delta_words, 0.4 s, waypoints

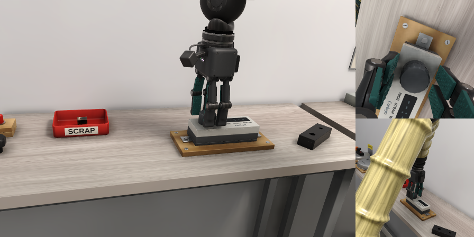R 86 257 626, 0 100 0, -35 0 94, 54. Camera 1183, 3 40 91, 100 -7 0

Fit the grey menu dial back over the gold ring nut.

R up 31 near 1
